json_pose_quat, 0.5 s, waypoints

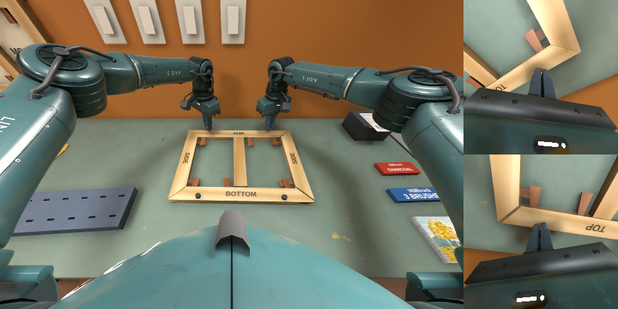R 603 -147 846, 0 -1 -100, -38 93 -1, 3. L 604 93 847, 1 0 -100, 72 69 0, 3. Base. Head 0 47. Camera 109 0 1218, 68 0 -73, 0 -100 0
{"right": {"position": [0.603, -0.147, 0.846], "rotation": [0.001, -0.193, 0.981, -0.004], "gripper": 0.003}, "left": {"position": [0.604, 0.093, 0.847], "rotation": [0.004, 0.393, 0.919, 0.000], "gripper": 0.003}, "base": [0.000, 0.000, 0.000], "head": [0.000, 0.822]}

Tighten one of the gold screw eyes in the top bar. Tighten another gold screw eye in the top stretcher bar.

{"right": {"position": [0.603, -0.147, 0.842], "rotation": [0.001, 0.135, 0.991, -0.003], "gripper": 0.000}, "left": {"position": [0.604, 0.093, 0.842], "rotation": [0.006, 0.669, 0.744, -0.001], "gripper": 0.000}}
